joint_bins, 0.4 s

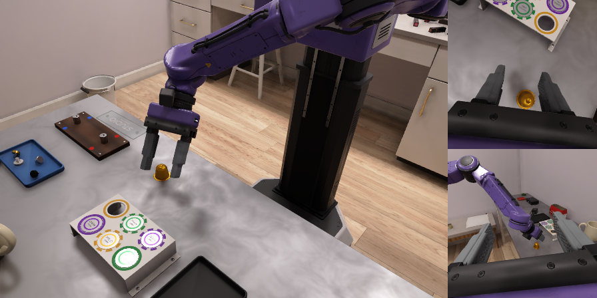R joints 144 114 46 125 133 63 -92, 422 -257 327, 37 92 -7, 92 -36 15, 94. L joints 101 -3 54 76 47 78 90, 609 -4 51, 58 23 -78, 37 -93 0, 55. Torso joints 728. Camera 937 439 510, -61 -52 -60, -67 75 3

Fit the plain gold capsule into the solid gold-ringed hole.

128 128 128 129 128 128 129 255 129 103 131 109 139 162 135 173 128
